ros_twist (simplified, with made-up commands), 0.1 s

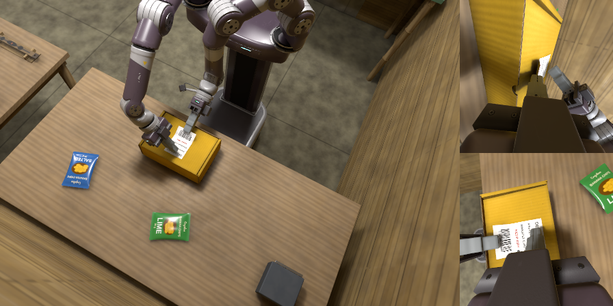R 580 8 119, -1 57 -82, 100 1 -1, 0. L 481 10 106, 90 1 -44, 44 0 90, 0. Base. Camera 912 326 1114, -39 -12 -91, -47 88 8

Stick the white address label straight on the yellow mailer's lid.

right_twist: {linear: {x: -0.003, y: 0.003, z: -0.045}, angular: {x: 0.00, y: 0.00, z: 0.00}}
right_gripper: {position: 0.000}
left_twist: {linear: {x: 0.000, y: 0.000, z: 0.000}, angular: {x: 0.00, y: 0.00, z: 0.00}}
left_gripper: {position: 0.000}
cmd_vel: {linear: {x: 0.000, y: 0.000}, angular: {z: 0.00}}
